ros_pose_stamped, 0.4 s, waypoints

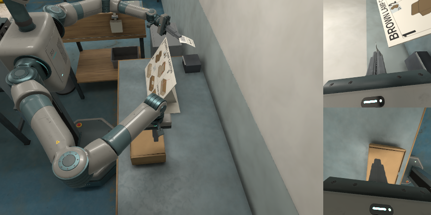R 569 -379 183, 0 0 -100, -100 0 0, 0. L 767 282 277, 62 -77 -14, -22 1 -98, 0. Base. Camera 546 -856 1050, 6 60 -80, 100 -9 1
right_pose: {position: {x: 0.5693, y: -0.3793, z: 0.1832}, orientation: {x: -0.707, y: 0.707, z: 0.002, w: 0.000}}
right_gripper: {position: 0.0000}
left_pose: {position: {x: 0.7672, y: 0.2819, z: 0.2775}, orientation: {x: -0.309, y: 0.689, z: -0.634, w: 0.167}}
left_gripper: {position: 0.0003}
base: {forward: 0.0000, left: 0.0000, turn_left: 0.000}

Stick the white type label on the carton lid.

right_pose: {position: {x: 0.5691, y: -0.3795, z: 0.1833}, orientation: {x: -0.707, y: 0.707, z: 0.002, w: 0.001}}
right_gripper: {position: 0.0002}
left_pose: {position: {x: 0.7056, y: 0.1695, z: 0.3581}, orientation: {x: -0.306, y: 0.696, z: -0.630, w: 0.162}}
left_gripper: {position: 0.0000}
base: {forward: 0.0000, left: -0.0001, turn_left: 0.000}
